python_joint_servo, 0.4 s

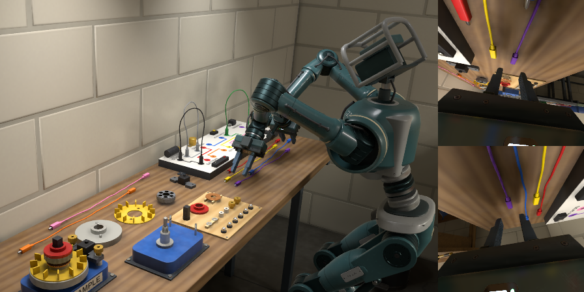R joints 122 9 -126 103 110 -96 -11, 397 -150 876, -2 -64 -77, 100 -2 0, 36. L joints 123 28 -131 112 95 -97 -21, 415 261 871, 3 65 -76, -100 5 0, 35. Torso joints 263. Base. Camera -251 1676 1523, 44 -83 -34, -87 -49 6
right.servo_j([2.124, 0.162, -2.195, 1.805, 1.926, -1.681, -0.200])
right.gripper.move(0.036)
left.servo_j([2.139, 0.484, -2.287, 1.958, 1.656, -1.688, -0.365])
left.gripper.move(0.035)
torso.move(0.263)
base.move(0.000, 0.000, 0.000)

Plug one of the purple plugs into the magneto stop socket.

right.servo_j([2.074, 0.152, -2.217, 1.788, 1.900, -1.656, -0.179])
right.gripper.move(0.021)
left.servo_j([2.083, 0.465, -2.303, 1.944, 1.632, -1.669, -0.322])
left.gripper.move(0.021)
